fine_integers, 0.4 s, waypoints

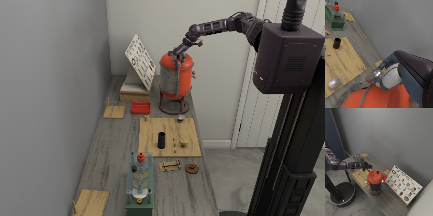R 349 -549 361, 0 0 -100, 95 32 0, 7, tips 10 26 104, 14 53 105, 5 37 53, -8 35 47, -18 34 43. Base. Camera 552 928 983, -7 -85 -52, -100 6 3
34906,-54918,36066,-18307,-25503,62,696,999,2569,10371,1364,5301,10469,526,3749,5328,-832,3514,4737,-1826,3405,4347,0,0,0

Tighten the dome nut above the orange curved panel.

34884,-54865,36109,-22043,-22335,27,0,1868,5786,8845,1869,2329,8878,526,3749,5228,-832,3614,4637,-1826,3505,4247,14,-7,-2
